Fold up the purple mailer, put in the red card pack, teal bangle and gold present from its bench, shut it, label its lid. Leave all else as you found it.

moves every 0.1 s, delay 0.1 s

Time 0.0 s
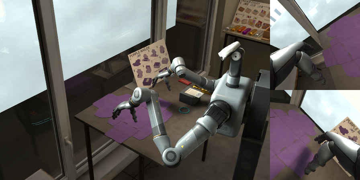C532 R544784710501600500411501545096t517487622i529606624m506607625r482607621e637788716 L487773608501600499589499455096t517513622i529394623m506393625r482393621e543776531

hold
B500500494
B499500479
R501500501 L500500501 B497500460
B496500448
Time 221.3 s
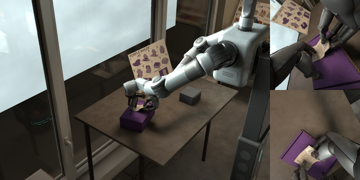C532 R516793664430564530559577475000t517538623i524551624m506551624r487548621e600697687 L496795661487599490478487403076t517500624i528409625m506407625r483407621e531702575

hold
Li500495500
hold
Li501495499
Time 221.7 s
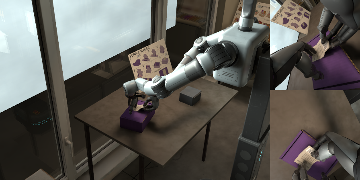C532 R516793664430564530559577475000t517538623i524551624m506551624r487548621e600697687 L496795661487599490478487403077t517500624i528408625m506407625r483407621e531702575

R500500500
Li501494499
Rt501507498i500497499m500497498
R499499501t500502500i500499500m500499500
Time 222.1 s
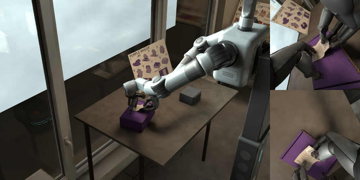C532 R516793664430564531559577475000t517538623i524551624m506551624r487548621e600697687 L496795661487599490478487403077t517500624i528408625m506407625r483407621e531702575

R497498501t500499500i500501500m500501500r500501500 Li501494499
R497498502t500499500i500501500r500502500
R497498502t500498500i500502500m500503500r500503500 Li501494499
R496498501t500497500i500502500m500503500r500503500 L500506499
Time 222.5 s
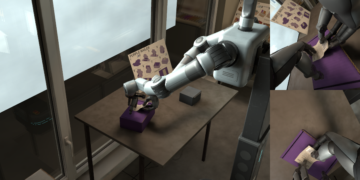C532 R516792664430564530559577475000t517537623i524553625m506552624r487549621e600697687 L496795661487599490478487403077t517500624i528408625m506407625r483407621e531702575

R496498501t500494500i501508500m500508500r499507500 Li501493499
R497498501t500489500i501514500m500516501r499513500
R497498501t500485500i502517500m500522500r499516500 L500506500
R497498501t500485500i502516500m500519498r498518500
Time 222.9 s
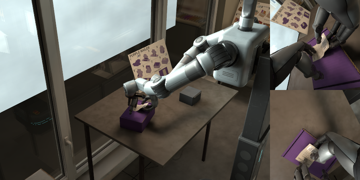C532 R515791664430564530559577475019t517529624i525564625m506564625r486559621e600696687 L496795661487599490478487403077t517500624i528407625m506407625r483407621e531702574

R498498501t500491500i501512499m500518497r499513500
R499498501t500497500i501507499m500513497r499508500
R499498500m500509498
R499498501m500498501
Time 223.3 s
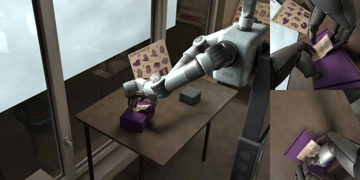C532 R514790665430564531559577475047t517518624i526579624m506584622r485575621e599696687 L496795661487599490478487403078t517500624i528406624m506407625r483407621e531702574

R499498501i500501500m500493503
R499498502i500499500m500491502
R498498502m500494501 Li500496500
Ri500498500
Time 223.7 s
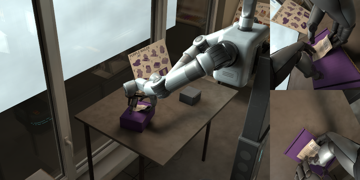C532 R513789665430564530559577475044t517518624i526579624m506578624r485576621e599695687 L496795661487599490478487403078t517500624i528405624m506407625r483407621e531702574

Ri500498501
Rm500499500 Li500497500
Ri500499501 L500506500i500497499
Ri500499500
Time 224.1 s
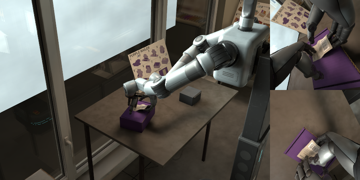C532 R513789665430564530559577475042t517518624i526576625m506576624r485576621e599695687 L496795661487599490478487403078t517500624i528406625m506407625r483407621e531702574

hold
R498501502
R497501502 Li500497500
L500506499
